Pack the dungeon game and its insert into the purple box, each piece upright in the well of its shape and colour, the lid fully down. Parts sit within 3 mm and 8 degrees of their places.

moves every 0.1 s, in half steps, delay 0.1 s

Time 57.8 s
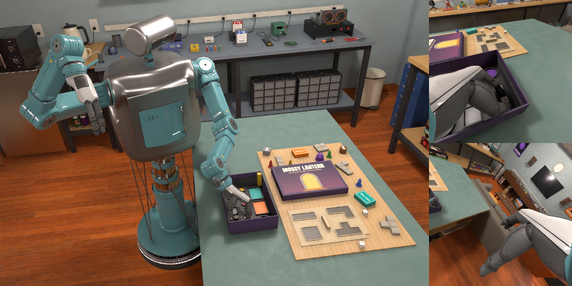C534 R406621467500600500544500410096t515488623i521606624m504606625e348627498 L509733468490582443403479486016t515474624i515431626m506456572e500693564

L500436500i500501500m500500502
L502424499
L502418499
L500418500
L500424500e512468484
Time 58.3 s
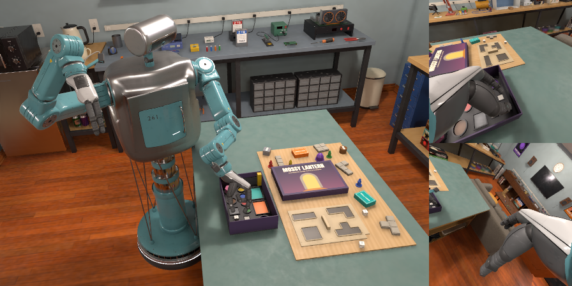C534 R406621467500600500544500410096t515488623i521606624m504606625e348627498 L509715468490581443403479486016t515474624i515431626m506457574e503689562

L500434500e510468485
L500454500e506478490
hold
L500496500
hold
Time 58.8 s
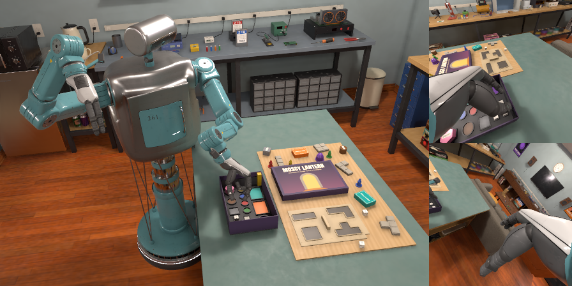C534 R406621468500600500544500410096t515488623i521606624m504606625e348627498 L509703468490582443403479486016t515474624i515431626m506457574e505683559

hold
hold
L506502503503502501500
L520508511506506499500
L542512524512514497500
L564518542518522494500e543518535
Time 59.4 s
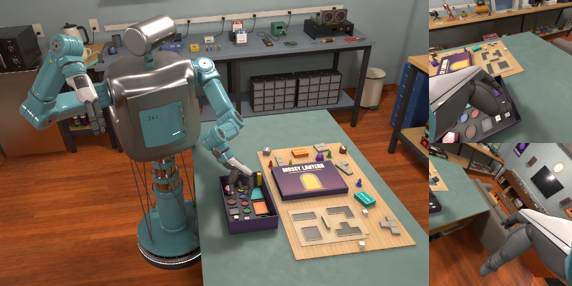C534 R406621467500600500544500410096t515488623i521606624m504606625e348627498 L512704469489583446403480489016t515474624i515431626m506457574e506683560

L582518557522530494500e555524547
L595516572526536489500e564522558
L602510584527542487500e570518568
L604504595528546484500e569514575
L602496600528546481500e565510580
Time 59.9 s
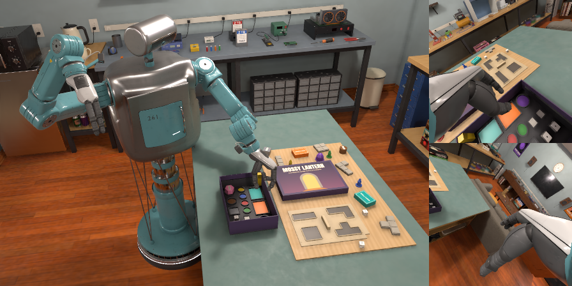C534 R406621467500600500544500410096t515488623i521606624m504606625e348627498 L534708488484594469402488516016t515474624i515431626m506457574e521688573

L592488599526546478500e559502577
L579482593526542478500e552496574
L564482583523538480500e542494564
L550482566518530483500e530494552
L533486545514520487500e520494535
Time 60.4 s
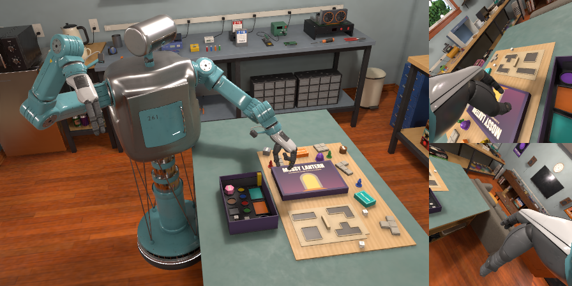C534 R406621468500600500544500410096t515488623i521606624m504606625e348627498 L556704513496600495413499550016t515474624i515431626m506457574e535689592

L517492525508510493500
L505498509503504498500
hold
hold
L496502514500510500500t500504500i500497499
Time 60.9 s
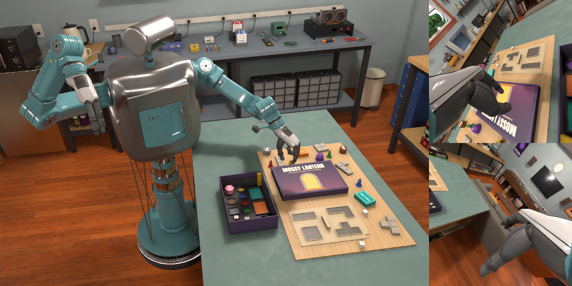C534 R406621467500600500544500410096t515488623i521606624m504606625e348627498 L559703518500600500417500556016t515474624i515431626m506457574e538688597

L492506530500522500500t500509500i500492499
L491508544500530500500t500509500i500492500
L491508549500534500500
L491508552500536500500
L491510552501536502500
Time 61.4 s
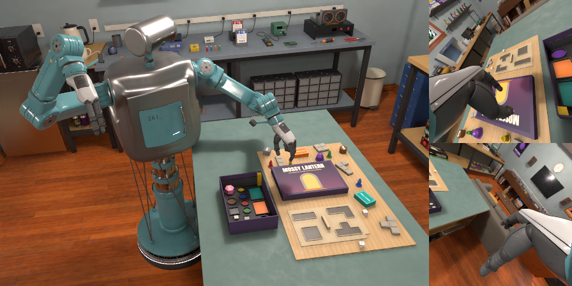C534 R406621468500600500544500410096t515488623i521606624m504606625e348627498 L557704527500600500432500573029t515483624i515423626m506456574e541689609

L489510553501536502500
L489510553500538500500
L489508553500538500500
L489508553501536502500
L488508551501536502500
